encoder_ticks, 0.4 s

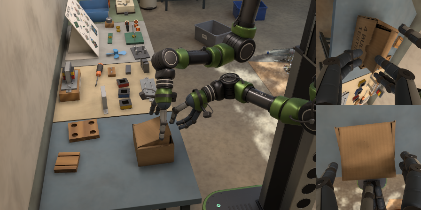R joints -21 3 99 34 -80 107, 493 -4 954, 17 0 -98, 1 -100 0, 126, tips 0 -75 145, 12 74 147, -12 74 146. L joints -60 -14 99 -81 -68 -81, 419 -8 945, 64 1 -76, 74 22 63, 25, tips 0 22 146, 12 -20 147, -12 -20 147. Torso joints 768. Base. Camera 655 982 1734, -13 -81 -57, -99 17 -1
1806,2084,3177,2439,1143,3269,126,0,-75,145,12,74,147,-12,74,146,1364,1890,3177,1130,1269,1123,25,0,22,146,12,-20,147,-12,-20,147,768,0,0,2048

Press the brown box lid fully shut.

1842,2139,3163,2449,1089,3265,126,0,-75,145,12,74,147,-12,73,146,1425,1911,3200,1202,1317,1039,26,0,22,146,12,-20,147,-12,-20,147,768,0,0,2048
